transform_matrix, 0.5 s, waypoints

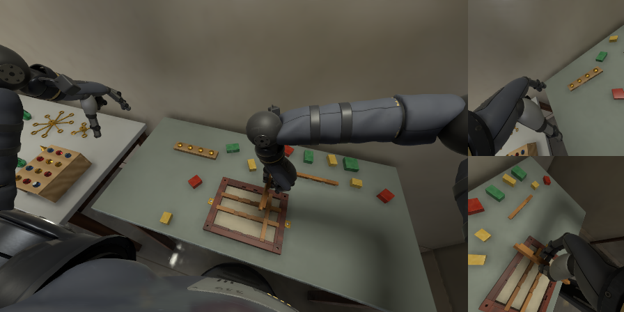R 405 -9 158, -1 28 -96, 0 -96 -28, 9, tips 15 35 124, 23 59 125, 6 58 125, -10 42 56, -22 42 51. L 400 461 289, 0 0 -100, -100 0 0, 96, tips 15 12 123, 23 -106 124, 6 -106 125, -10 -40 66, -22 -39 60. Base. Camera 122 21 632, 58 17 -80, 28 -96 0
right matrix: 1.000 -0.002 -0.005 0.405 -0.001 -0.960 0.281 -0.009 -0.006 -0.281 -0.960 0.158; gripper: 0.009; thumb: 0.015 0.035 0.124; index: 0.023 0.059 0.125; middle: 0.006 0.058 0.125; ring: -0.010 0.042 0.056; little: -0.022 0.042 0.051
left matrix: -0.001 -1.000 0.000 0.400 -1.000 0.001 -0.002 0.461 0.002 0.000 -1.000 0.289; gripper: 0.096; thumb: 0.015 0.012 0.123; index: 0.023 -0.106 0.124; middle: 0.006 -0.106 0.125; ring: -0.010 -0.040 0.066; little: -0.022 -0.039 0.060
base: 0.000 0.000 0.000

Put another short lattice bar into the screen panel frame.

right matrix: 1.000 -0.008 0.001 0.405 -0.006 -0.704 0.710 -0.010 -0.005 -0.710 -0.704 0.151; gripper: 0.000; thumb: 0.015 0.055 0.117; index: 0.022 0.050 0.121; middle: 0.006 0.048 0.121; ring: -0.010 0.043 0.056
left matrix: -0.001 -1.000 0.000 0.400 -1.000 0.001 -0.001 0.461 0.001 0.000 -1.000 0.289; little: -0.021 -0.039 0.060
